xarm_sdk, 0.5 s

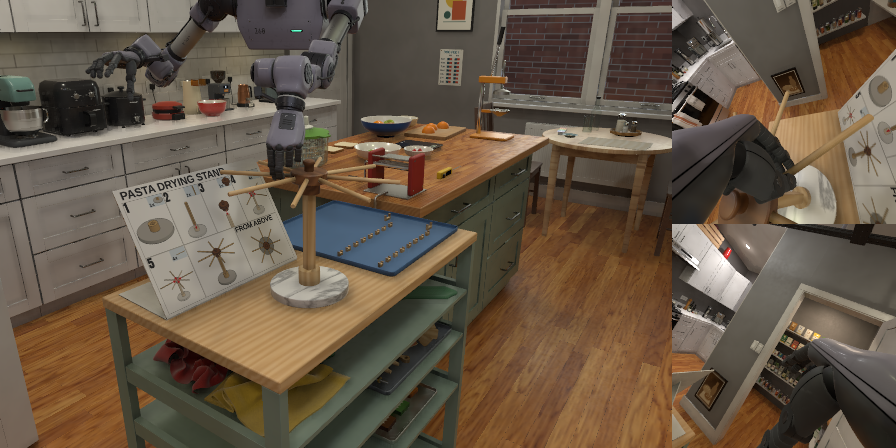R 470 -346 450, 62 9 -78, 79 -9 61, 96, tips 15 -12 123, 26 105 124, 5 106 125, -16 106 122, -40 102 103. L 698 177 292, -21 -9 -97, -97 -8 22, 5, tips 15 -36 124, 21 -56 126, 5 -56 125, -12 -43 56, -28 -41 51. Base. Camera 1816 537 592, -92 -19 -34, -20 98 0
right.set_servo_cartesian([469.8, -345.6, 450.4, 141.9, -7.4, 89.4])
right.set_gripper_position(850)
right.move_thumb(15.0, -12.1, 123.1)
right.move_index(25.9, 105.4, 124.4)
right.move_middle(5.0, 106.3, 125.3)
right.move_ring(-16.1, 106.2, 121.7)
right.move_little(-39.7, 102.0, 103.2)
left.set_servo_cartesian([697.8, 176.8, 291.8, 167.2, -4.2, -84.6])
left.set_gripper_position(40)
left.move_thumb(15.1, -36.3, 124.4)
left.move_index(21.2, -55.7, 126.2)
left.move_middle(5.0, -55.9, 125.2)
left.move_ring(-11.8, -43.0, 56.1)
left.move_little(-27.8, -40.6, 50.6)
base.move(0.0, 0.0, 0.0)

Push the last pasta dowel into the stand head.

right.move_thumb(15.0, -12.0, 123.1)
right.move_ring(-16.1, 106.2, 121.8)
left.set_servo_cartesian([697.5, 178.9, 292.0, 167.2, -4.2, -84.6])
left.set_gripper_position(50)
left.move_thumb(15.0, -35.2, 124.3)
left.move_index(21.2, -56.8, 126.2)
left.move_middle(5.0, -57.0, 125.2)
left.move_ring(-11.7, -43.1, 56.1)
left.move_little(-27.6, -40.6, 50.5)
base.move(0.1, -0.1, 0.0)
